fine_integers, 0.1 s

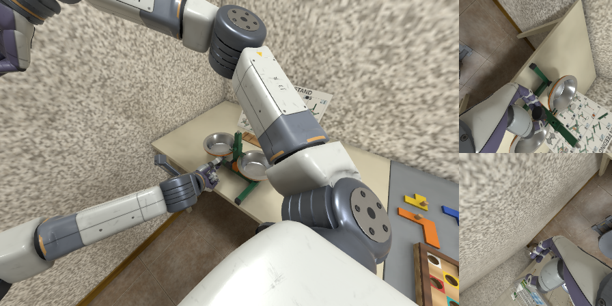R 639 44 1373, 0 100 0, 39 0 -92, 32, tips 15 23 124, 24 71 125, 6 70 125, -10 40 66, -21 39 59. L 396 -312 1008, 9 -99 -6, -38 -9 92, 25, tips 15 -26 124, 23 -66 125, 7 -66 125, -10 -43 56, -22 -42 51. Base. Head -47 44. Camera 106 -60 1425, 49 -53 -69, -74 -68 0
63858,4406,137306,-15483,-3120,-3091,3239,1506,2304,12428,2412,7082,12548,575,7005,12516,-1007,4020,6569,-2142,3918,5948,39567,-31156,100775,16220,-2501,3696,2487,1523,-2601,12449,2342,-6592,12524,691,-6584,12491,-975,-4349,5561,-2189,-4155,5111,0,0,0,-8264,7678

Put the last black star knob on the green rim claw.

63863,4408,137297,-15481,-3119,-3090,3260,1435,2262,12430,2409,7079,12550,572,7023,12513,-1013,4019,6554,-2123,3925,5932,39623,-32597,100781,16225,-2481,3690,1022,1745,-4402,11948,2237,-5662,12277,601,-5961,12277,-1024,-4306,5552,-2123,-4070,5174,6,-1,0,-8259,7678
